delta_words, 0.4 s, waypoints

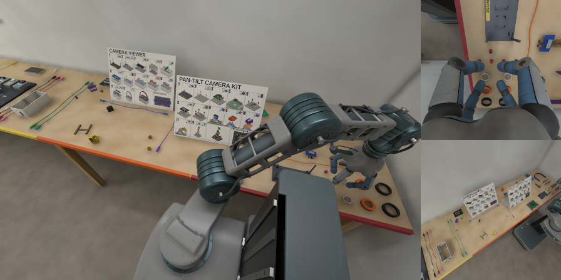R 488 601 320, 0 100 0, 87 0 49, 44, tips 0 -32 157, 31 0 157, 0 31 157, -32 0 157. Base. Head -74 50. Camera 720, 0 77 64, 100 0 0

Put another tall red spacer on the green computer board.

R left 11 down 26 away 3 close 19t500508500i493500500m500493500r508500500 B500500500
